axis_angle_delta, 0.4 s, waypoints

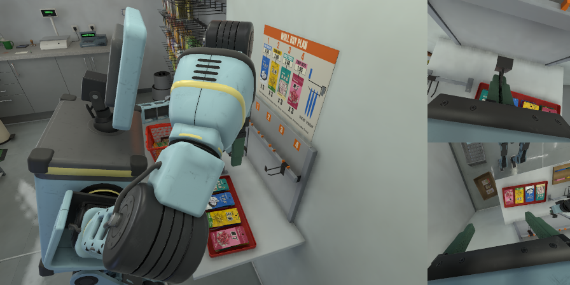R 352 -242 1372, 0 0 -100, 0 100 0, 110. L 547 119 1007, 54 2 -84, 1 -100 -1, 3. Base. Camera 207 -622 1674, 24 77 -59, 96 -29 0

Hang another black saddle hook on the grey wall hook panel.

right position: 0.0 0.0 0.0
left position: 4.5 -7.1 5.5; rotation: -0.98 0.20 0.01 0.5; gripper: 0.0
base: 0.0 0.0 0.0
